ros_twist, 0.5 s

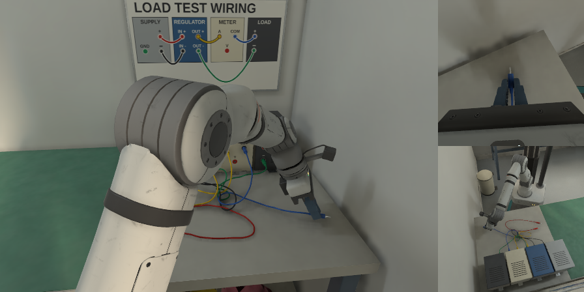R 631 -215 37, 5 -50 -87, -99 -10 0, 10. Base. Camera 54 -167 480, 84 30 -45, 34 -94 1

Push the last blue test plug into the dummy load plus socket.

twist: {linear: {x: 0.099, y: 0.106, z: 0.068}, angular: {x: 0.00, y: 0.00, z: 1.39}}
gripper: {position: 0.000}
cmd_vel: {linear: {x: 0.000, y: 0.000}, angular: {z: 0.000}}
